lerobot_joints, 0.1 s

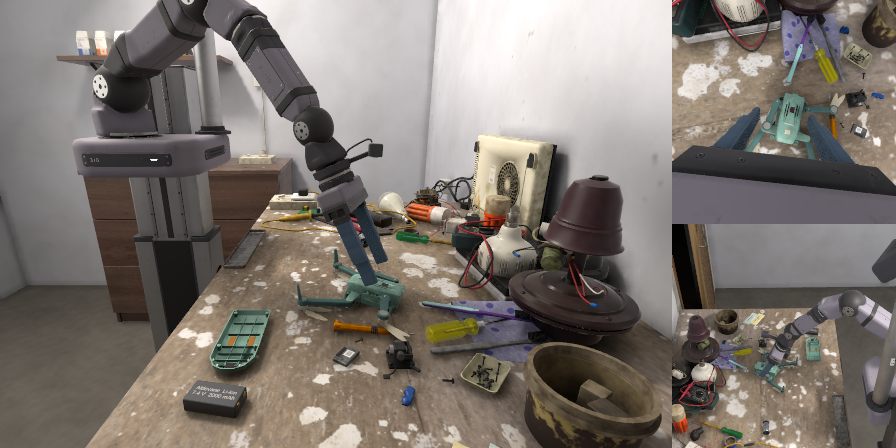R joints -66 55 88 12 12 163, 291 544 823, 13 41 -90, 95 -30 1, 88. Torso joints 832. Camera 885 477 1095, -95 -1 -30, -1 100 0
{"j1.pos": -65.9, "j2.pos": 54.9, "j3.pos": 87.8, "j4.pos": 11.6, "j5.pos": 12.4, "j6.pos": 162.6, "grip.pos": 69, "t1.pos": 831.9}

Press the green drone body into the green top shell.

{"j1.pos": -65.8, "j2.pos": 58.6, "j3.pos": 85.9, "j4.pos": 16.0, "j5.pos": 9.8, "j6.pos": 158.2, "grip.pos": 69, "t1.pos": 831.9}
